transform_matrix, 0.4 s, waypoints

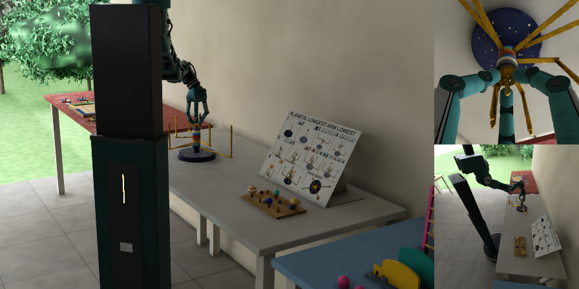R 598 32 174, 0 0 -100, 13 99 0, 20, tips 0 -18 152, 16 9 153, -16 9 153. Base. Camera -1693 -825 769, 91 30 -28, 32 -95 0
matrix: -0.992 0.129 -0.001 0.598 0.129 0.992 0.004 0.032 0.001 0.004 -1.000 0.174; gripper: 0.020; thumb: 0.000 -0.018 0.152; index: 0.016 0.009 0.153; middle: -0.016 0.009 0.153
base: 0.000 0.000 0.000

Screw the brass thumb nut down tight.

matrix: -0.958 -0.287 -0.003 0.598 -0.287 0.958 0.004 0.032 0.002 0.005 -1.000 0.173; gripper: 0.035; thumb: 0.000 -0.026 0.152; index: 0.022 0.013 0.153; middle: -0.022 0.013 0.153
